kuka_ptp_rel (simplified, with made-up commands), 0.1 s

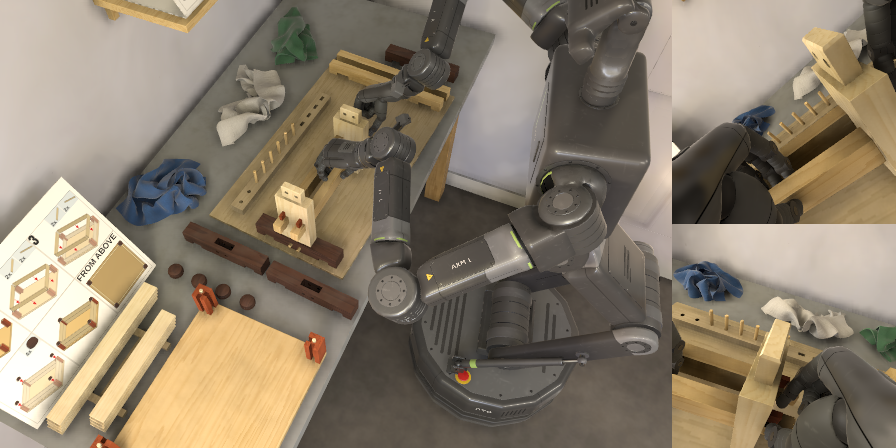R joints 113 39 -124 128 42 -64 133, 456 -104 148, 15 33 -93, 94 -34 3, 8, tips 16 31 124, 15 64 126, 6 43 71, -10 41 65, -21 39 59. L joints 63 28 -69 116 25 -83 60, 492 29 134, 20 -3 -98, -94 26 -20, 15, tips 16 -31 124, 22 -61 125, 4 -62 125, -13 -62 121, -27 -57 108. Torso joints 289. Base. Camera 245 868 1223, 16 -53 -83, -97 -25 -3

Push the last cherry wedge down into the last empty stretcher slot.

R: PTP_REL {A1 0.19, A2 0.27, A3 -0.03, A4 0.15, A5 0.12, A6 0.06, A7 -0.19}
R: GRIP(7.4)
L: GRIP(0.1)
